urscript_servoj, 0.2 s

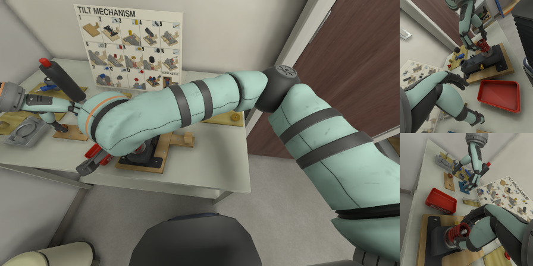R joints 105 18 -69 109 86 -105 112, 413 155 107, 0 0 -100, 84 54 0, 27, tips 13 18 104, 20 57 105, 6 58 105. L joints 82 103 -70 111 146 -61 -34, 481 317 110, 0 0 -100, -39 92 0, 65, tips 13 -1 105, 20 -78 106, 5 -78 105. Torso joints 136. Base. Head -6 42. Camera 215 -6 441, 53 -8 -85, -10 -99 3
servoj([1.8266, 0.3156, -1.2068, 1.8945, 1.5084, -1.8341, 1.9488]) # right
rq_move(169) # right
set_thumb([0.013, 0.018, 0.104]) # right
set_index([0.020, 0.057, 0.105]) # right
set_middle([0.006, 0.058, 0.105]) # right
servoj([1.4384, 1.7922, -1.2270, 1.9415, 2.5509, -1.0707, -0.5899]) # left
rq_move(51) # left
set_thumb([0.013, -0.001, 0.105]) # left
set_index([0.020, -0.078, 0.106]) # left
set_middle([0.005, -0.078, 0.105]) # left
set_torso([0.136])
set_base([0.000, 0.000, 0.0000])
set_head([-0.1059, 0.7330])

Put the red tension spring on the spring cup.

servoj([1.8169, 0.3187, -1.2138, 1.9030, 1.4974, -1.8316, 1.9522]) # right
rq_move(216) # right
set_thumb([0.015, 0.032, 0.101]) # right
set_index([0.019, 0.051, 0.104]) # right
set_middle([0.005, 0.051, 0.103]) # right
rq_move(49) # left
set_thumb([0.013, -0.001, 0.104]) # left
set_base([0.000, 0.000, -0.0005])
set_head([-0.1049, 0.7329])
